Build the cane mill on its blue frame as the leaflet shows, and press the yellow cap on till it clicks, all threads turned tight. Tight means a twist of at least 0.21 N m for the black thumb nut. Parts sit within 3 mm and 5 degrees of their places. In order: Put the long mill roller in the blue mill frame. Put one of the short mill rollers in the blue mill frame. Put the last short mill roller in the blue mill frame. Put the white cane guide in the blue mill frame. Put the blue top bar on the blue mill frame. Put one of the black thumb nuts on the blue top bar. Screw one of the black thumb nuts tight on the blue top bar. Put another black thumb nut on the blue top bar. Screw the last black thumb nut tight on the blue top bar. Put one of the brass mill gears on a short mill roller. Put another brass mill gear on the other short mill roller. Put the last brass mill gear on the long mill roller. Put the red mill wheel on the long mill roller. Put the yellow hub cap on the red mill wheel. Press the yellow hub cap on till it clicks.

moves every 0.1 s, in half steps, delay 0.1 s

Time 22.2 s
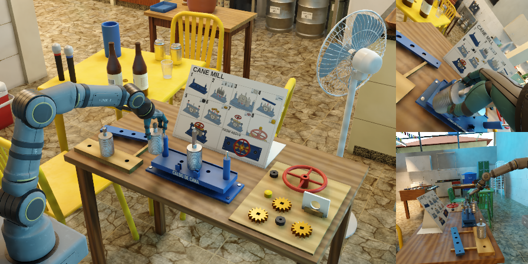C531 R466702579500600500559500581047t513508605i518567605m503567605e397639507

R588526526500488500500
R560534527
R536536521
R517526511
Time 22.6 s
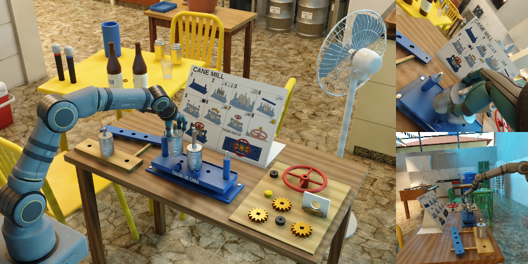C531 R480706583500600500554501584047t513508605i518567605m503567605e407646513

R506514505
hold
hold
hold
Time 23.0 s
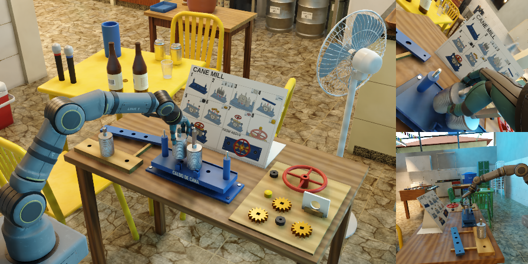C531 R481710584500600500554500584047t513508605i518567605m503567605e409647514

R499494497
hold
R502494496
R505496494499500497500
R508498493
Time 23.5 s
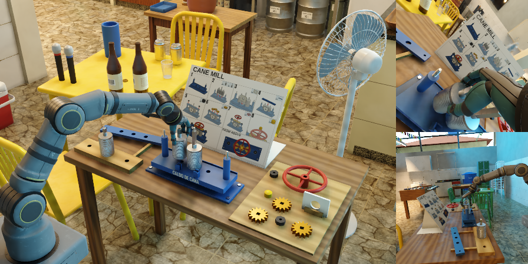C531 R482710584500600500554500584047t513508605i518567605m503567605e409647514

R506502492497500496500
R505504496
R502508496
R501508498
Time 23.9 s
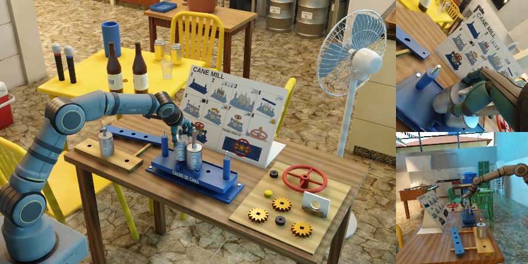C531 R483711583502600499554500584047t513508605i518567605m503567605e409648514

R499510497
R498510499
R498510499
R500510500
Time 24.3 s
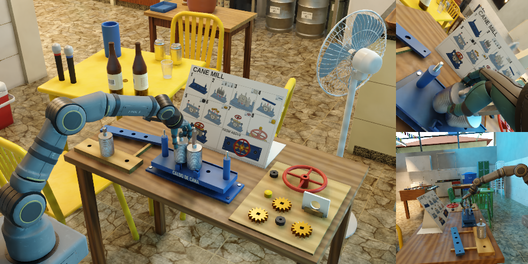C531 R483714583502600499554500584047t513508605i518567605m503567605e409648514

R501508498
R499504497
hold
R498496499
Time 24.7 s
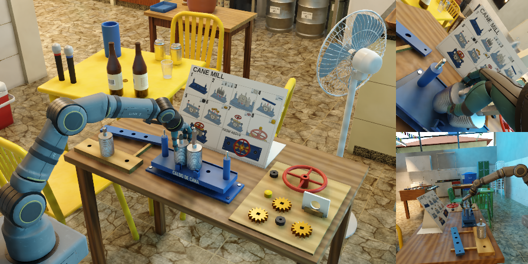C531 R483716583502600499554500584047t513508605i518567605m503567605e410648514

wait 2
R500502500t502524496i498484497m501491498
R500502500500498500500t500504500i500497500m500498500
Rt500499500i500501500m500501500
Rt500499500i501502500m500502500
Rt500499500i500502500m500502500
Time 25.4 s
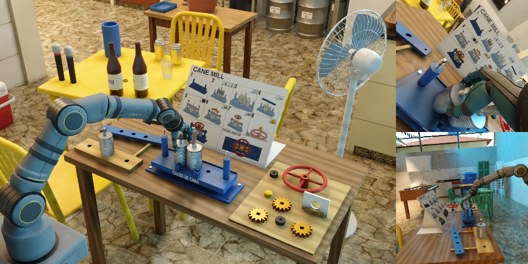C531 R483716583502600499553500585051t513505605i518570605m503569605e410649514

R498500499t500498500i500502500m500503500
R500496500t500494499i500507500m500507500
R500490500500502500500t500491499i500511500m500512500
R501472498t500490500i500512500m500512500
R498456499t500494500
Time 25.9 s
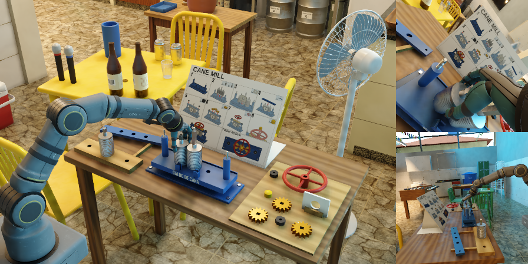C531 R483715583502600499553500585067t513499604i518578606m503578606e409648514

R484440505500502500500
R464434513500504500500i499500500m501501500
R429444524500506500500
R396460534502510501500
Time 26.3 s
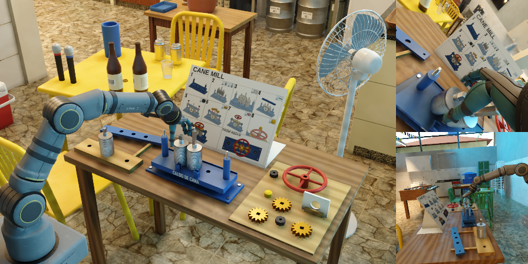C531 R480707584502600499554500584076t513495604i518584605m503584606e405645513

R377478541502512501500
R367486543502512501500t500501500
R364494544499512502500
R364496544499512502500
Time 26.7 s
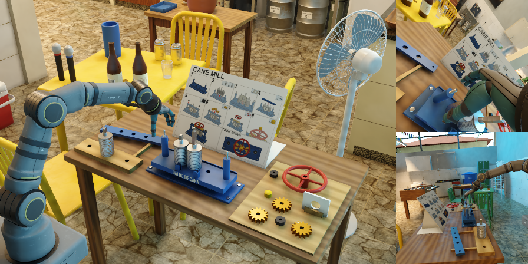C531 R461703590502600500560499580076t513495604i517583605m504584606e393640511

R363500545501512503500
R365504546502512501500
R363508545502514501500
R364512544502514501500
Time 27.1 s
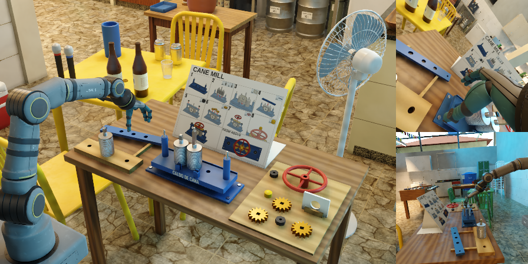C531 R439703598501600500565500576075t513496604i517583605m504584606e384638511

R367518543501514503500e445506514
R377524541501512503500
R401540534
R429552524500506500500
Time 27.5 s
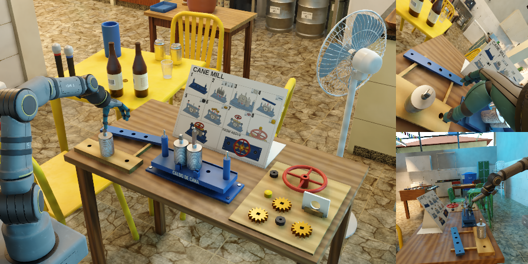C531 R418706605500600500570500571075t513496604i517583605m504584606e376639513

R459554513500504500500
R481548506
R495530502
R500516500
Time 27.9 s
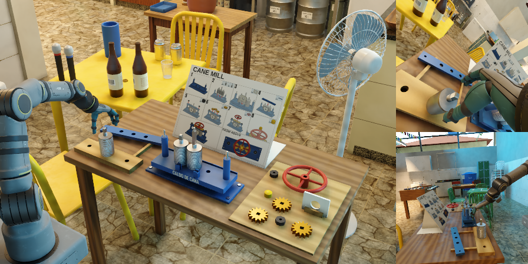C531 R411714608501600500572500570075t513496604i517583605m504584606e373641517

hold
hold
hold
R502516501t500504500i500498500m500498500
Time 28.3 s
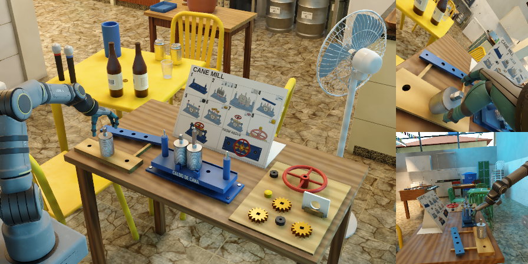C531 R411715608500600500572500570075t513496604i517583605m504584606e373641517

R502534501500498500500t500506500i500496500m500496500
R503546499t500506500i500496500
R503546499t500506500i500496500m500496500
R503532499t500506500i500496500m500496500
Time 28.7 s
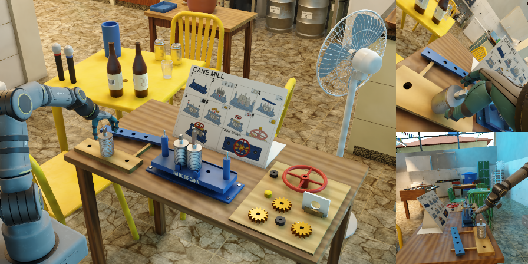C531 R411721608500600500571500570064t513502604i517579606m504580606e373643519

Rt500506500i500496500m500496500
Rt500506500i500496500m500495500
R501502498t500505500i500496500m500495500
Rt500499500i500496500m500495500
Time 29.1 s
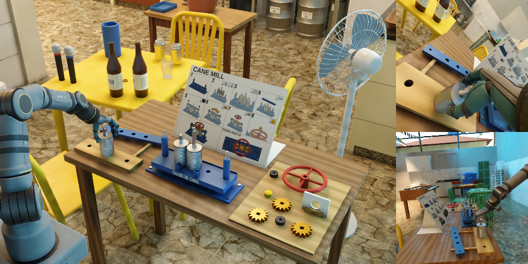C531 R411723608500600500571500571054t513507604i517574606m504574606e372643520

Rt500499500i500496500m500495500
Ri500496500m500495500
Ri500496500m500495500
Rt500506500i500497500m500498499
Rt501521498i500489499m500494499
Rt502534493i500480496m500489497
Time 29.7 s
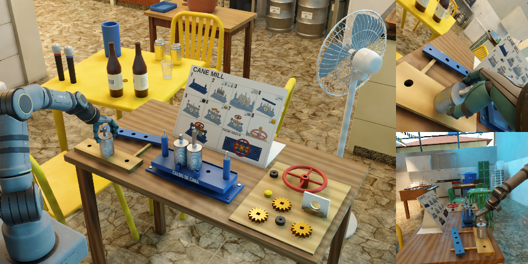C531 R411724608500600500571500571048t513509604i517569605m504569605e372643520

Rt503537490i500477495m500487497
Rt503537489i499475494m500485496
Rt503537489
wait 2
R503480499
R503462499
R502436501
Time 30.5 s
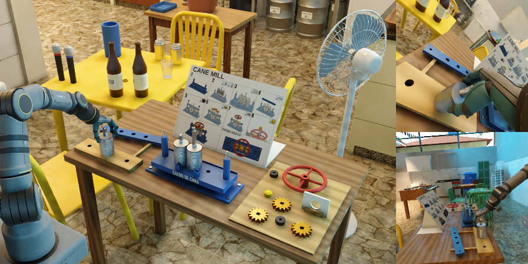C531 R411723608500600500571500570047t513510605i517569605m503569605e373643519

R502414501
R500396504500496500500
R497388510500492500500
R494378515500488500500
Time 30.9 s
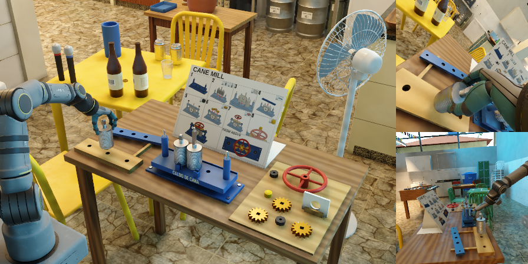C531 R411711608500600500570500571047t513509605i517569605m503569605e374640515

R492372519500486500500
R492366520500484500500
R492364523500482500500
R491366522502482501500
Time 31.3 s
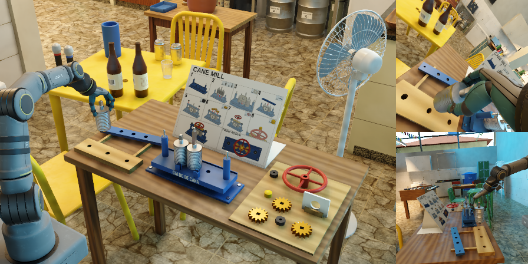C531 R410692611500600500565500576047t513509605i517569605m503569605e376639514

R491372522502482501500t501537489m501485497
R492384519500486500500
R493400517500488500500
R495422513500490500500
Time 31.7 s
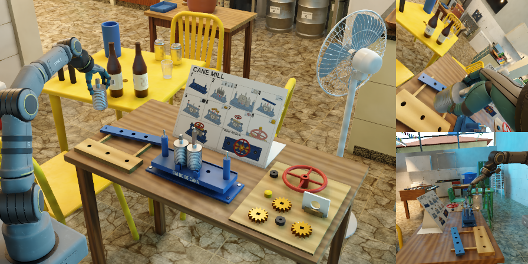C531 R408673615500600500558500582047t512509605i517569605m503569606e378642518

R497442510
R498464504
hold
hold
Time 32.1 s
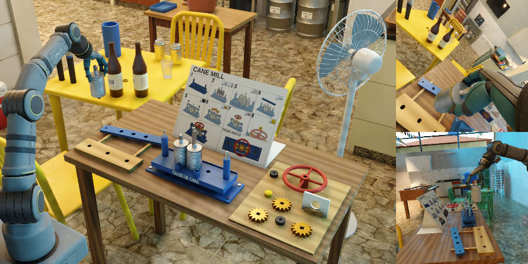C531 R408665617500600500555500584047t512510605i517569605m504569606e380644521

hold
hold
B500498500
B501492500
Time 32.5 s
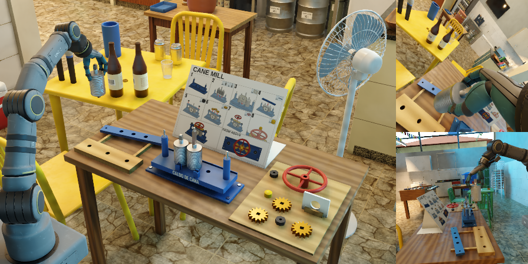C531 R408665617500600500555500584047t512510605i517569605m504569606e380644521

B502482500
B503472500
B504463500
B505455500
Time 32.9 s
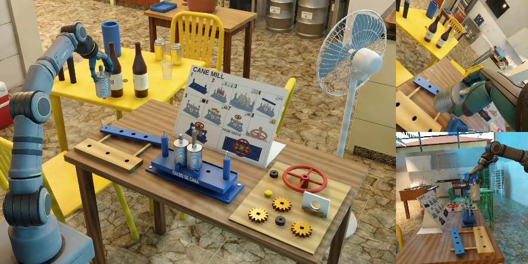C531 R417665612500600500555500584047t512510605i517569605m504569606e389644516

R501496498500498500500 B506447500
B506440500
B507435500
B507431500
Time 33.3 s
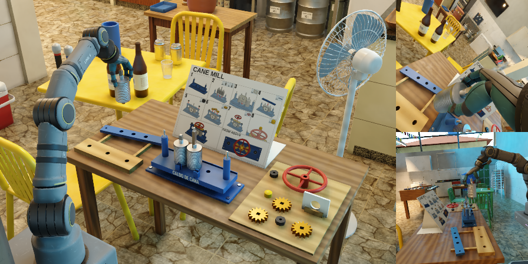C531 R438665602500600500554500584047t512510605i517569605m504569606e410644506

B507428500
Rt504537489 B507426500
B508425500
B508426499
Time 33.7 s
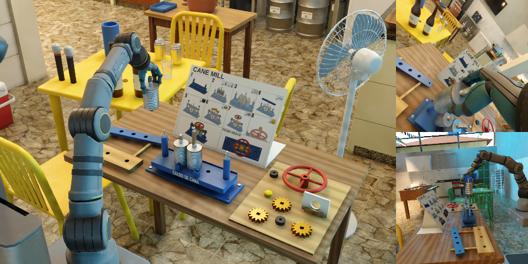C531 R464665588500600500554500584047t512509605i517569605m504569606e437644492

B508429500
B507433500
B506438500
B506444500
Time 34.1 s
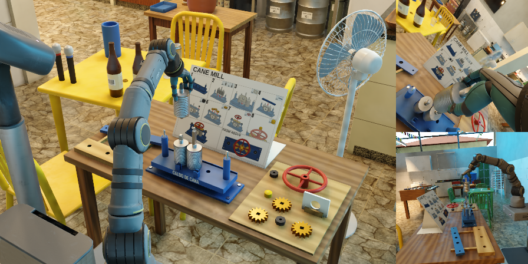C531 R490665576500600500554500584047t513509605i517569605m504569606e461644480

B505451500
B505459500
B503468500
B502478500
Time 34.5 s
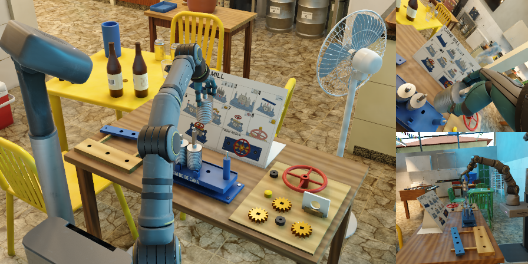C531 R506665568500600500554500584047t513509605i517569605m504569606e477644472

B501487500
hold
hold
hold
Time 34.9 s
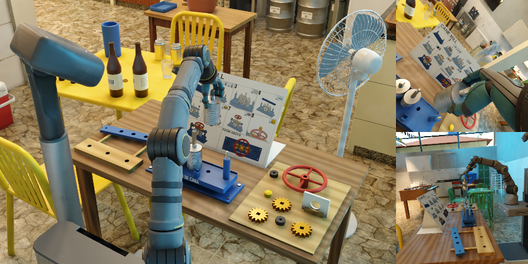C531 R508665566500600500554500584047t513509605i517569605m504569606e480644470

hold
hold
R501506498
R501522498
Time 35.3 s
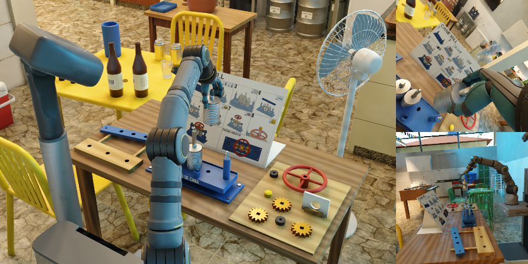C531 R508665566500600500554500584047t513509605i517569605m504569606e480644470

R499554497498500499500
R501582498499500497500
R499610497
R499626497499500497500
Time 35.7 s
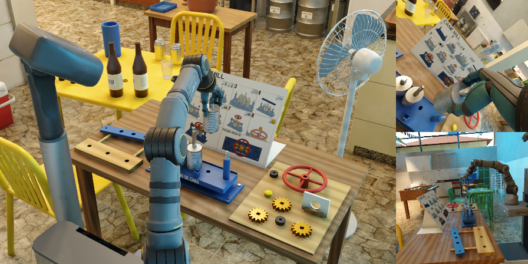C531 R508677567501600499554500584047t513509605i517569605m504569606e479642468

R499632497
R499630497497500496500
R499616497
R499596497
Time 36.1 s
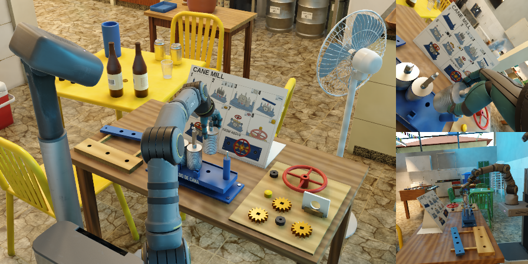C531 R508698567503600498554500584047t513509605i517569605m504569606e477642468

R499570497
R502548496
R502526496
hold
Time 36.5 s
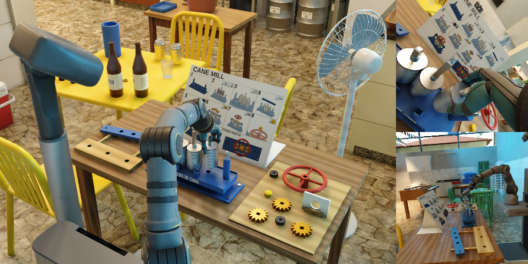C531 R507709566503600498554500584047t513509605i517569605m504569606e476643470

R501498498
hold
hold
hold
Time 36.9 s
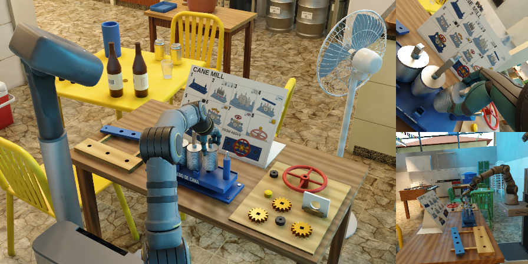C531 R507710566503600498554500584047t513509605i517569605m504569606e476643470

hold
R501492498
Rt501537489
hold
hold
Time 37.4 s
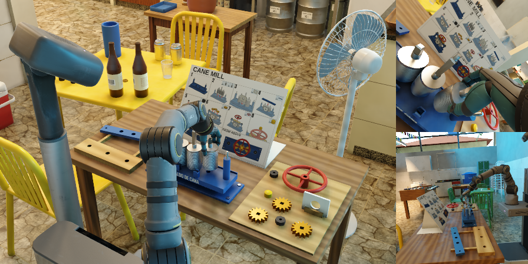C531 R507710566503600498554500584047t512509605i517569605m504569606e476643470

R498494499
R496496500
R492498503
R491500504
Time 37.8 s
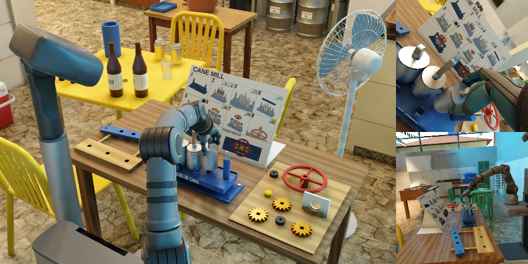C531 R507710567503600498554500584047t512509605i517569605m504569606e476644470

R494504503
R497506501
R500508500
R501508498
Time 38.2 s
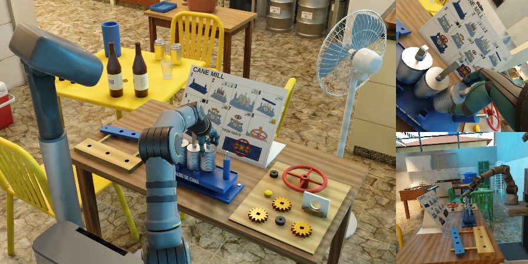C531 R506712567503600498554500584047t512509605i517569605m504569606e475644471

R501508498
R501508498
R503510499
R503510499t504537489
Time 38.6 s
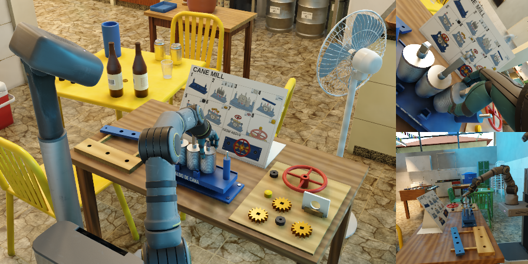C531 R506714568503600498554500584047t512509605i517569605m504569606e475645472

R502508496
R502504496
hold
hold
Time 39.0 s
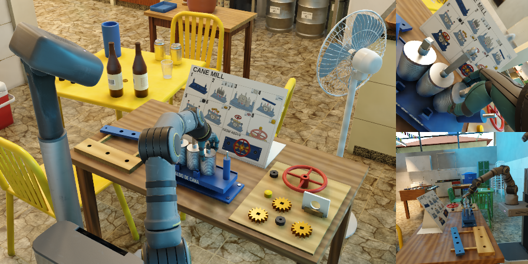C531 R506716567503600498554500584047t513509605i517569605m504569606e475645472

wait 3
R501496498
hold
hold
R501500498t501527494i500482497m500489497
R501500498499498502500t500508500i500495500m500497500
Rt500499500i500501500m500501500
Rt500499500i500501500m500501500
Rt500499500i500502500m500502500
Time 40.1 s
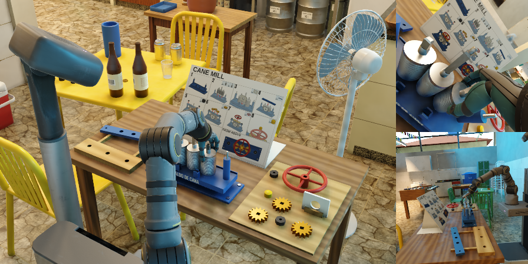C531 R506716567503600498554501584051t513507605i517571605m503571606e476645472

R501500498500500500500t500498500i500502500m500502500
R501496498t500493499i500506500m500506500
R501490498500502500500t500491500i500511500m500510500
R503474499t500493500i500508500m500508500
R505456498t500497500i500503500m500503499
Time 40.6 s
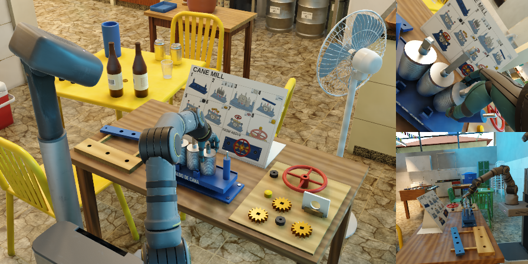C531 R506715567503600497554501584066t512500604i517579606m503578606e475645472

R520440492t500501500i500498500m500499499
R539432482502498501500
R573444464
R604462448502496501500
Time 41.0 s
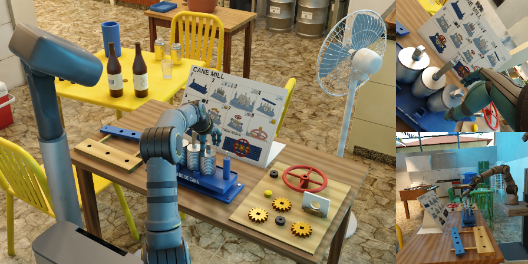C531 R509707566502600498554501584067t512499605i517579606m503579605e478642468

R627480438500494500500
R636488434499494502500
R639492433501494503500
R639494433501494503500
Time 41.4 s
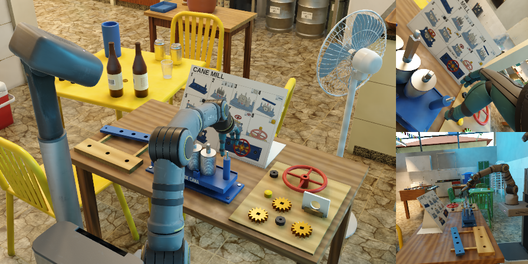C531 R528703556502600498551501586067t512500605i517579606m503579605e486639463

R639498433502494501500
R636500434502494501500
R636506434502494501500
R637510432500494500500
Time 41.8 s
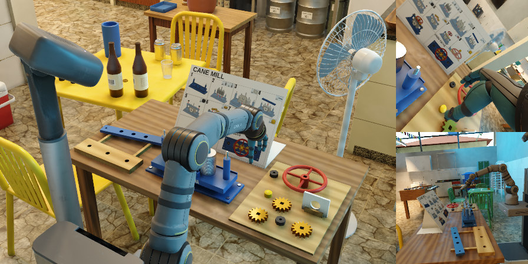C531 R549703546501600499549500587067t512500605i517579606m503579605e494640460

R637514432500494500500
R639514433500494500500
R636518434502494501500
R636522434502494501500
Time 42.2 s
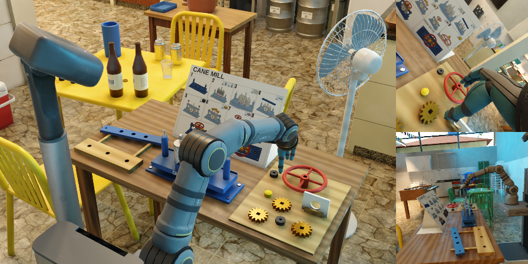C531 R570705535500600499546501589067t512500605i517579606m503579605e505644460

R631530436502494501500
R621540442502494501500
R591556455e563550506
R558568472
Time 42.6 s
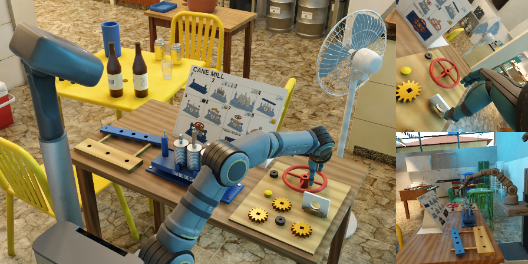C531 R590710525499600500543500591067t512500605i517579606m503579605e518652460

R528566485
R512554495
R504534497
hold
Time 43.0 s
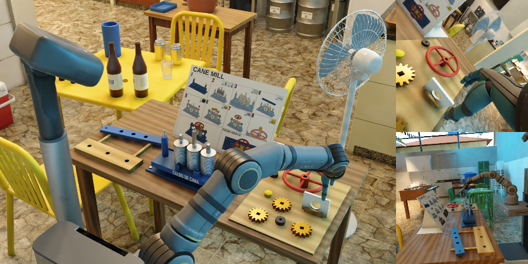C531 R596720522499600500542500591067t512500605i517579606m503579605e521655460

R500506500
hold
hold
hold
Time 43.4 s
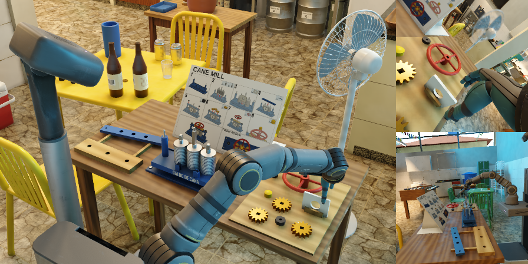C531 R596721522500600500542500591067t512500605i517579606m503579605e521655461

hold
hold
R499500502
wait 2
R500512500t500505500i501495500m500494500
R498524499t500511500i501490500m500489500
R498532499t500512500i500489500m500488500
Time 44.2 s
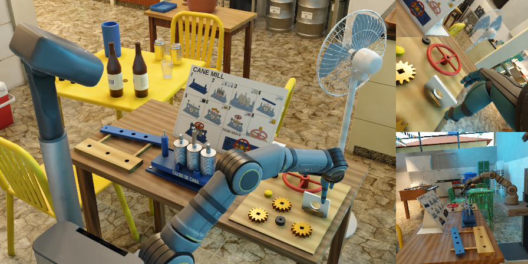C531 R596722522500600500542500591062t513502605i518576606m503576605e521656461

R497532501t500511500i500489500m500488500
R500522500t500510500i500488500m500488500
Rt500510500i500488500m500488500
Rt500510500i500488500m500489500
